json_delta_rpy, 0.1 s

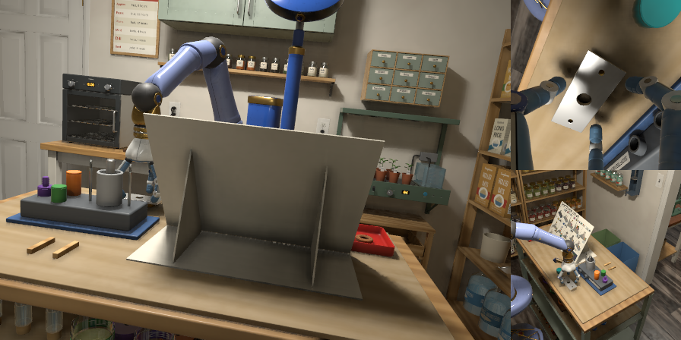R 462 -21 46, 0 0 -100, 92 38 0, 80, tips 0 -48 147, 42 24 146, -42 24 147. Base. Camera 1144 658 313, -87 -45 -18, -47 88 11

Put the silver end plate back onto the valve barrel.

{"arm": {"position": {"x": -0.4, "y": 0.1, "z": -3.7}, "grip": 0.57}}
